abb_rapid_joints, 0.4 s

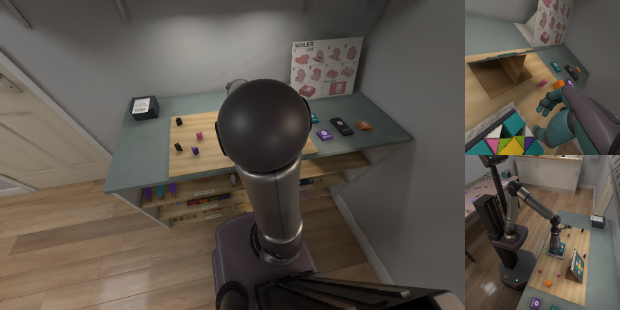R joints -48 18 -52 106 -25 52 82, 489 -72 924, -2 1 -100, 35 -94 -1, 24, tips 15 27 124, 24 67 125, 6 66 126, -10 40 65, -21 39 59. Torso joints 542. Base. Head -12 54. Camera 13 139 1418, 57 -12 -81, -20 -98 0
MoveAbsJ [-48.2,17.9,-52.1,106.4,-25.5,52.0,82.4], vmax, fine, tool0;
g_MoveTo 24.1;
Set_thumb [15.1,27.3,124.0];
Set_index [24.0,66.5,125.2];
Set_middle [6.4,66.3,125.6];
Set_ring [-9.7,40.4,65.5];
Set_little [-21.1,38.7,59.1];
Set_torso [542.0];
Set_base [0.0,0.0,0.0];
Set_head [-11.7,54.4];

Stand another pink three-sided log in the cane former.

MoveAbsJ [-15.7,16.7,-37.2,105.2,-8.1,27.7,29.5], vmax, fine, tool0;
g_MoveTo 24.2;
Set_thumb [15.3,27.4,124.1];
Set_index [24.0,65.8,125.2];
Set_middle [6.2,67.1,125.6];
Set_ring [-9.8,40.2,65.8];
Set_little [-20.8,38.8,59.1];
Set_base [-0.2,0.1,0.0];
